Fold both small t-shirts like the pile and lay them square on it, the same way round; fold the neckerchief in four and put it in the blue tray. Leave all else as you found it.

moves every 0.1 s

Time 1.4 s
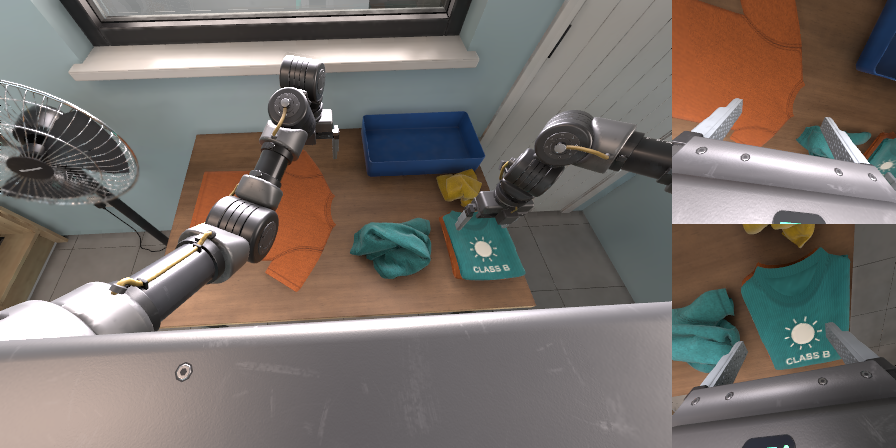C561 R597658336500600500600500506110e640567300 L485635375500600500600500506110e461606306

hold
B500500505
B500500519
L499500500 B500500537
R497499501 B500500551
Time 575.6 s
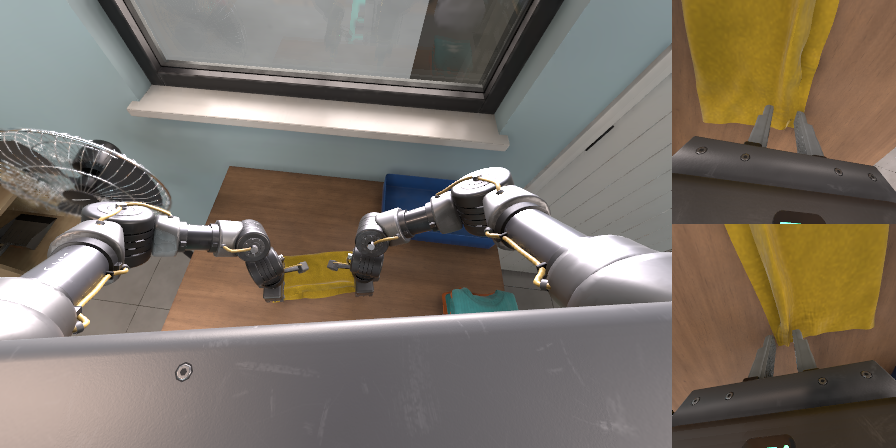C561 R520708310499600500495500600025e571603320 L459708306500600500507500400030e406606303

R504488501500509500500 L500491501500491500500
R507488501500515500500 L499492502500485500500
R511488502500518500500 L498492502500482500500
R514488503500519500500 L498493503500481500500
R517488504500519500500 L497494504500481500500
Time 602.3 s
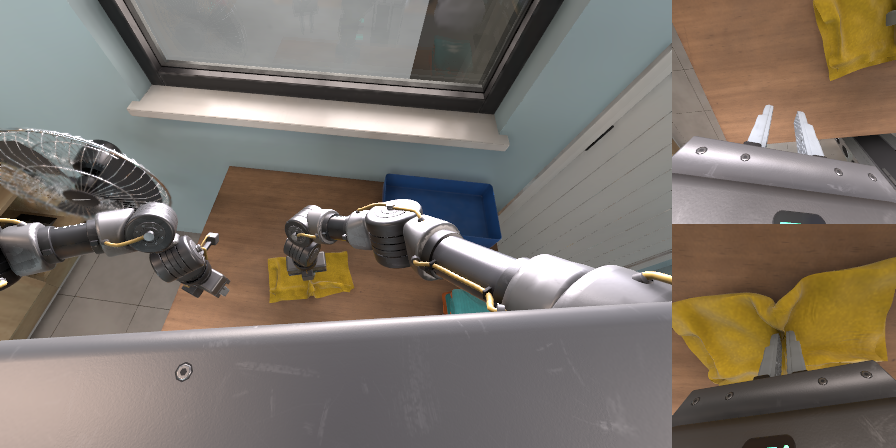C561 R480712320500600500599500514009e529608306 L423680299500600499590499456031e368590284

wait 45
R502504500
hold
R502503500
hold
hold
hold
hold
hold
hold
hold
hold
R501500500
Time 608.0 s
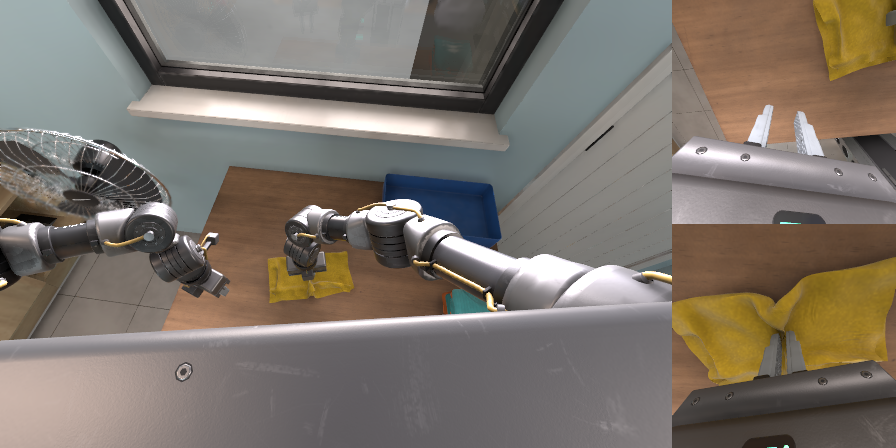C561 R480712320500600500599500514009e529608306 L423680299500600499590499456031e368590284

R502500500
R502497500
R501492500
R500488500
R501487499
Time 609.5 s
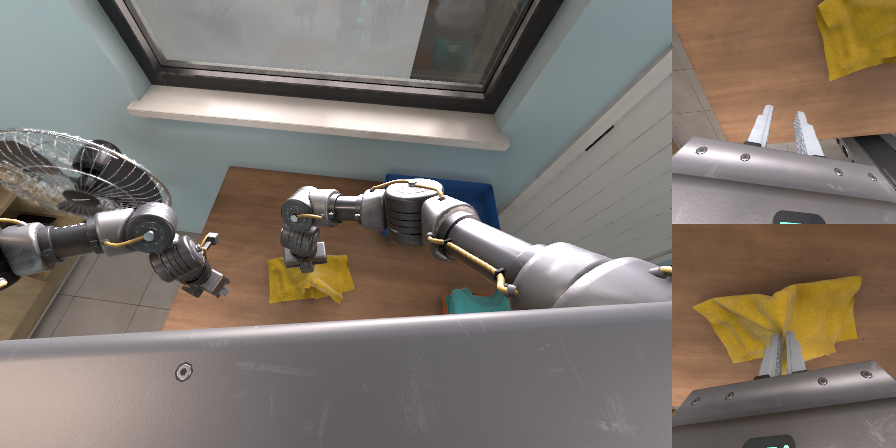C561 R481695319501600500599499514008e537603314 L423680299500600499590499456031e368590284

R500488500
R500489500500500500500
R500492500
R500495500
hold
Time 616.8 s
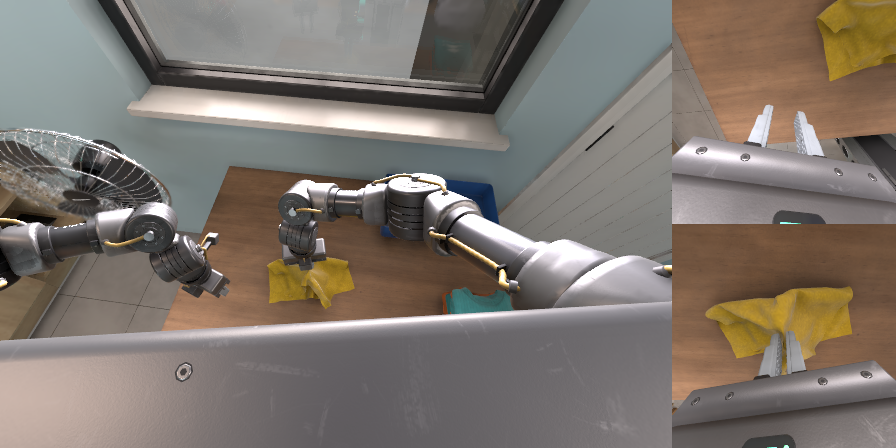C561 R481691320501600500599499514008e537601316 L423680299500600499590499456031e368590284

R500507501e498499500
R499510501
R499511502
R500512502
R500513502501500501500
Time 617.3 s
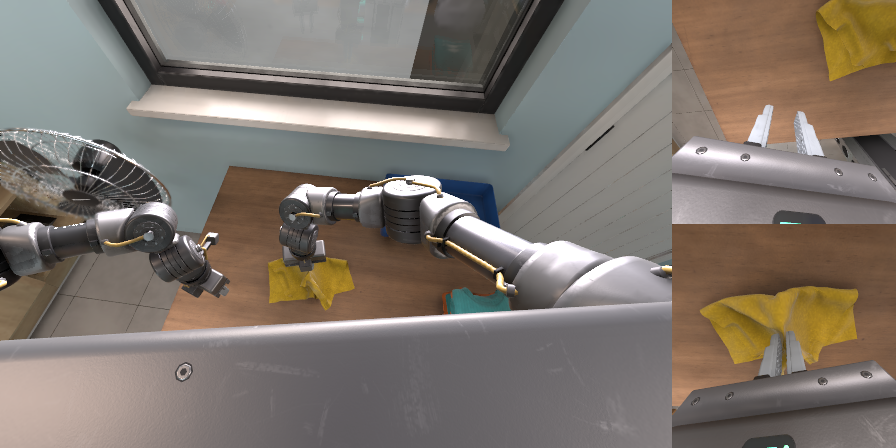C561 R481696320501600500599499514008e536602314 L423680299500600499590499456031e368590284

R500514501
R500514501
R499513500
R499513499
R499513499
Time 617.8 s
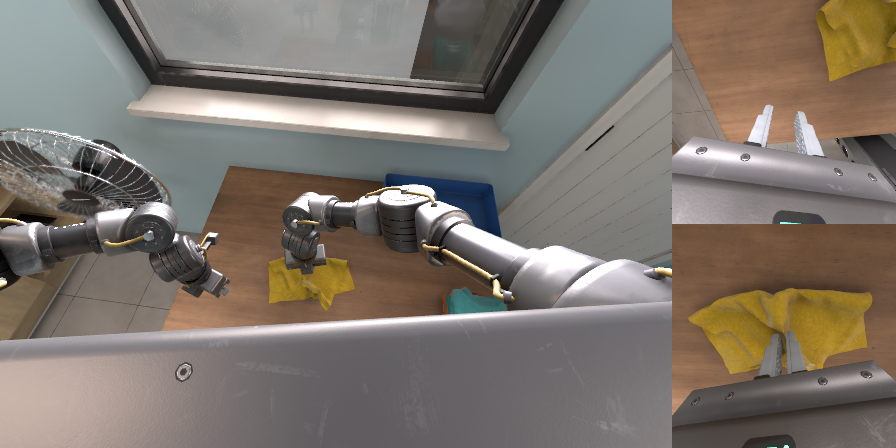C561 R481703321500600500599500514008e534605311 L423680299500600499590499456031e368590284

R500514500
R500513499
R501512498
R500511498
R500508498
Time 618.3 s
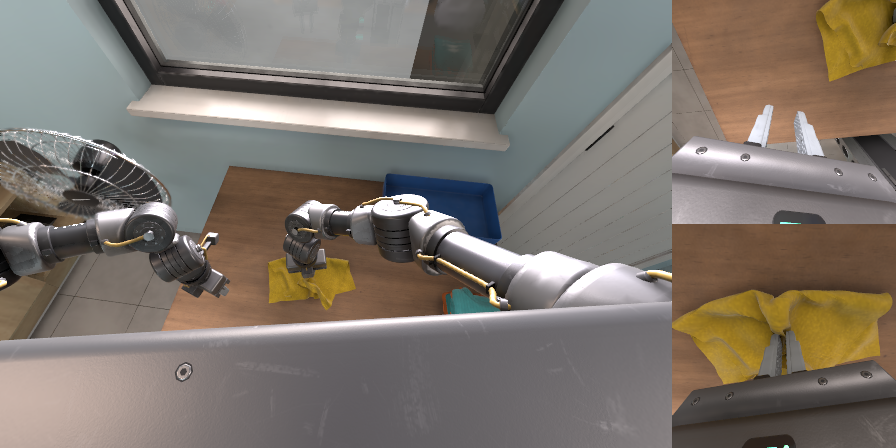C561 R481709320500600500599500514008e531607308 L423680299500600499590499456031e368590284

R500505498
hold
hold
hold
hold
R500501500
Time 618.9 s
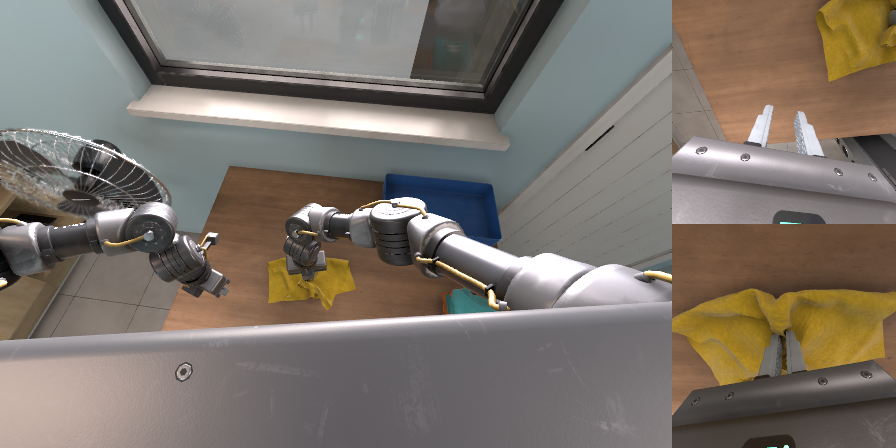C561 R481711320500600500599500514008e531608307 L423680299500600499590499456031e368590284

R500502500
R500504500
R500504500
R500503500
hold
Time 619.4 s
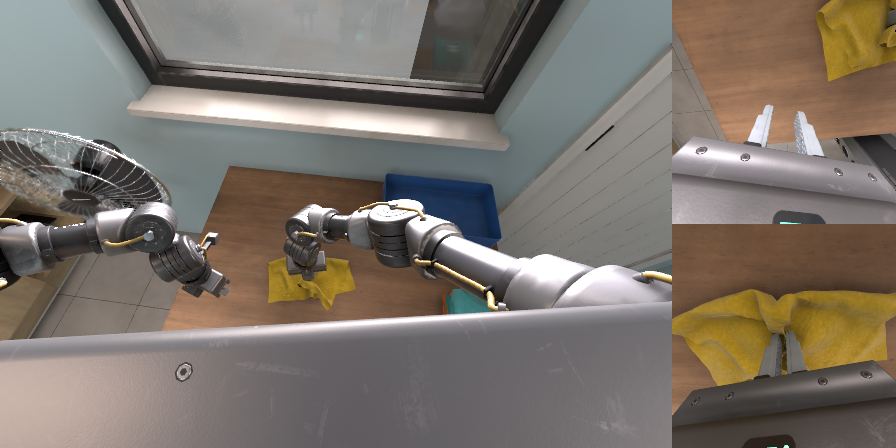C561 R480712320500600500599500514008e530608306 L423680299500600499590499456031e368590284

R500502500500500500507
R500501500
hold
hold
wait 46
R500500500500500500506
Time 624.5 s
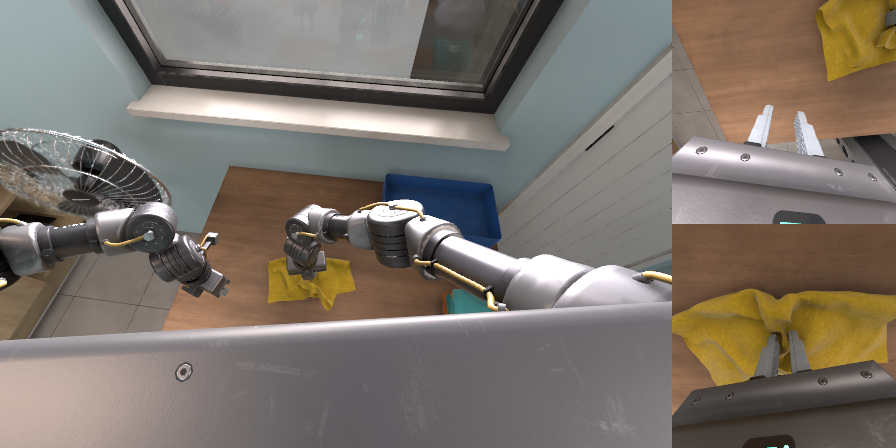C561 R481712320500600500599500514015e530608306 L423680299500600499590499456031e368590284

hold
hold
hold
R500500500500500500506
hold
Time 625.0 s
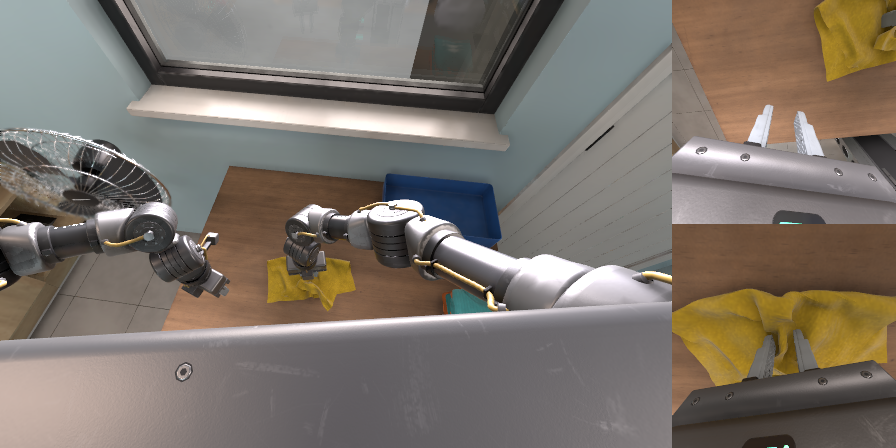C561 R480712320500600500599500514027e530608306 L423680299500600499590499456031e368590284

R500501500500500500506
hold
R501501499500500500507
hold
R500502500500500500506
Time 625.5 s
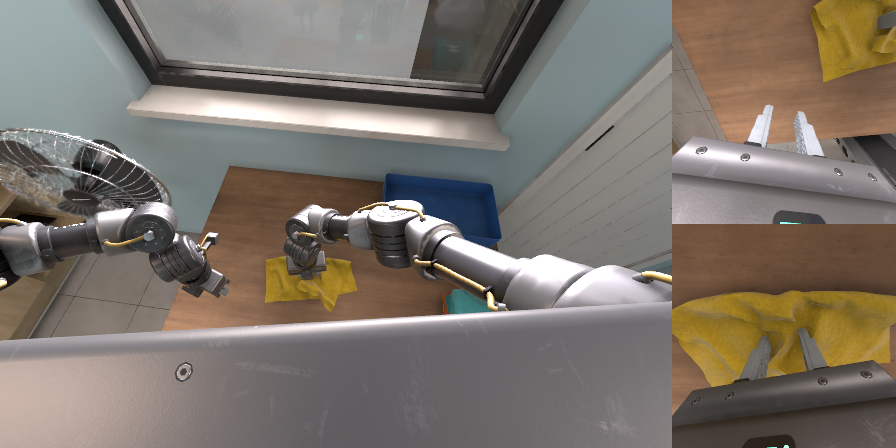C561 R481712320500600500599500514040e530608306 L423680299500600499590499456031e368590284

hold
R500501500
hold
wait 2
R500499500
R500497500
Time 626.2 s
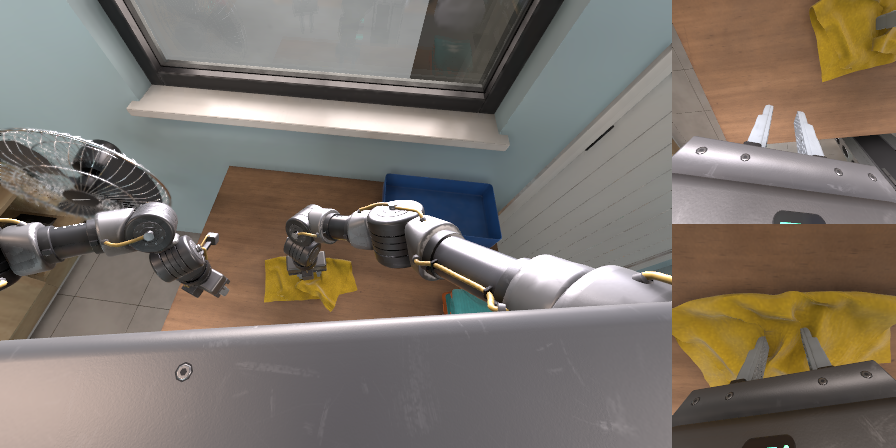C561 R480712320500600500599500514046e530608306 L423680299500600499590499456031e368590284

R500493500
R501489500
R501486500
R501486499499499500497
R503488495499495500500
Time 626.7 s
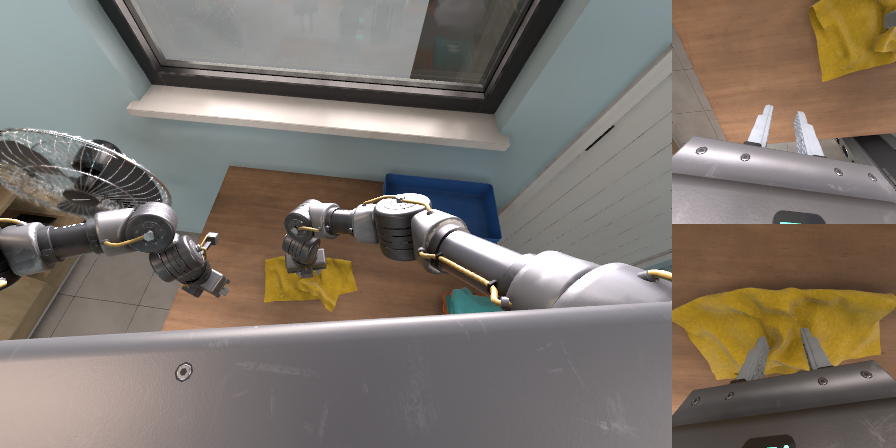C561 R480706320500600500599500515046e533607309 L423680299500600499590499456031e368590284

R506490491500491500500
R510491485500488500494
R513492479500487500493
R516494477499487500500
R516496477499488500500
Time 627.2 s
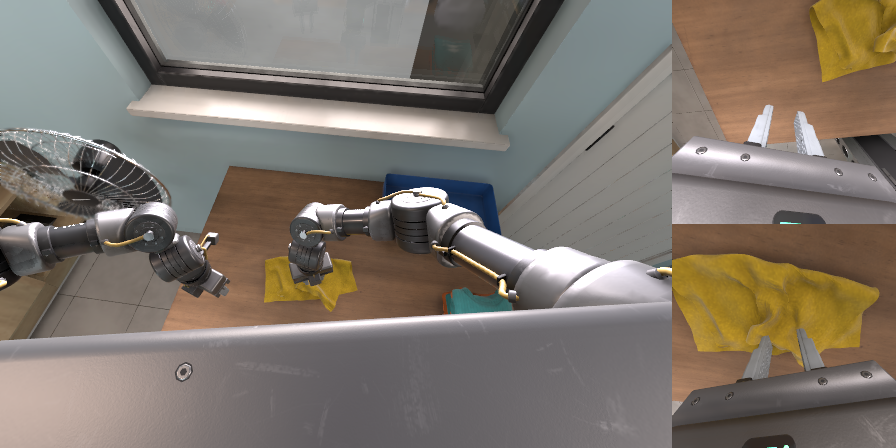C561 R486702312500600500594500534036e542607312 L423680299500600499590499456031e368590284

R515499478499488500500e513501503
R514501480500488500495
R514502482500489499500
R514503481500489500500
R513504482500489500500
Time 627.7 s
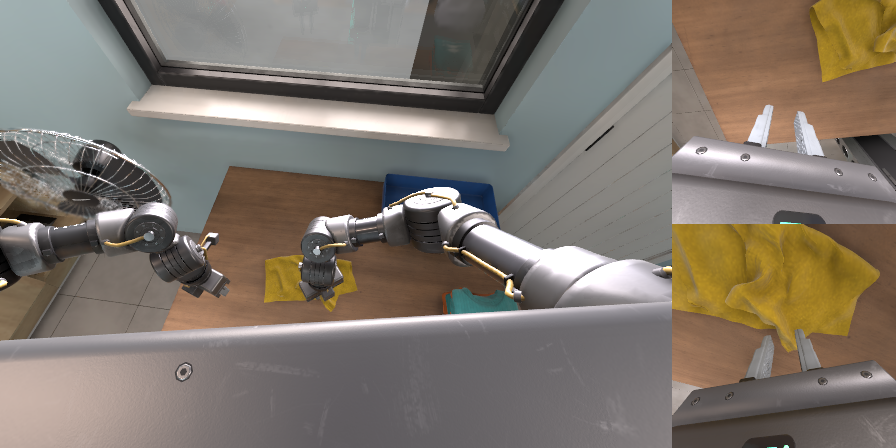C561 R493702302500600500585500552031e548609313 L423680299500600499590499456031e368590284

R512505485500491500500
R507504490499494500500
R505503494500496500497
R503501497500498500497
R501501499500499500497
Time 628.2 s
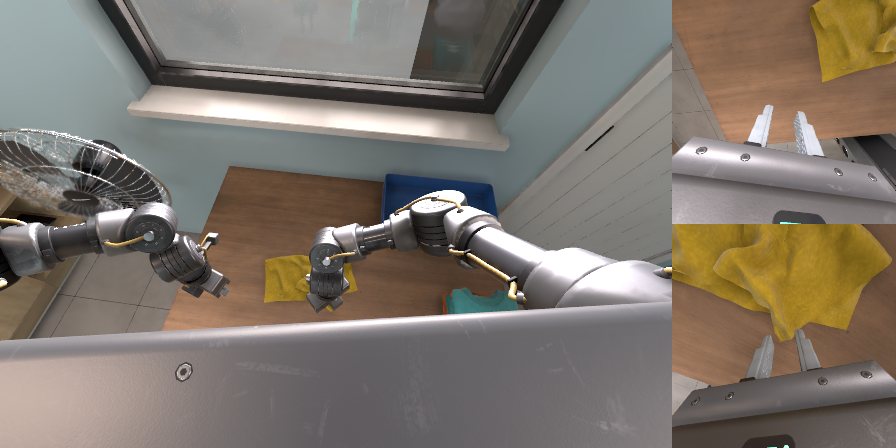C561 R497704297500600500579500561028e552610312 L423680299500600499590499456031e368590284

R500500500
hold
hold
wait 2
R501502501500499500500
R502505501500498500500
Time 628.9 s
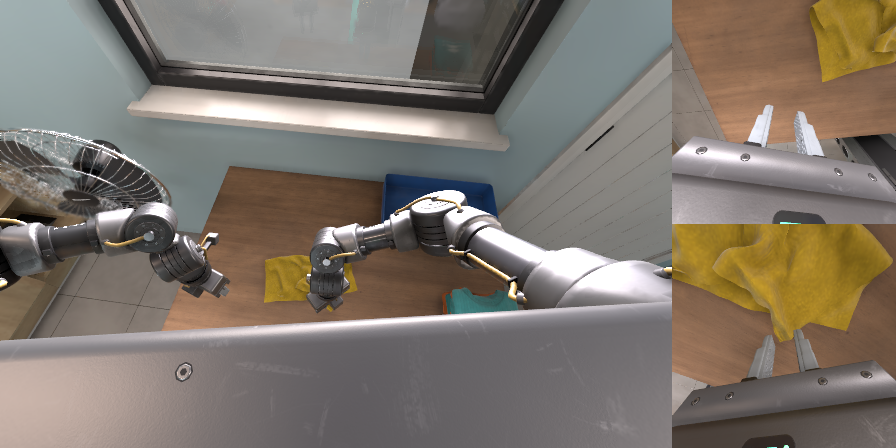C561 R497705297500600500579500562028e551610312 L423680299500600499590499456031e368590284

R504509501500496499500
R503510500500495499500
R502511500500495500500
R502511500500496500500
R502510500500497500500
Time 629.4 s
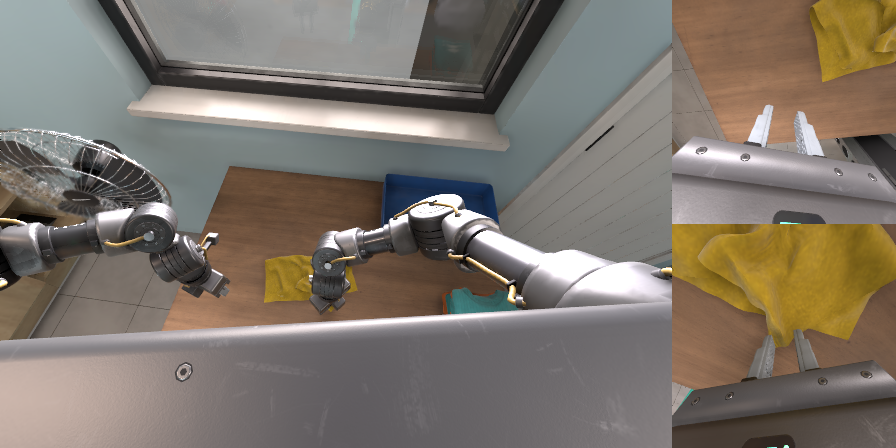C561 R498710297501600500574500568028e551612311 L423680299500600499590499456031e368590284

R501507500500498500500
R500504500
hold
hold
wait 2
R500502500
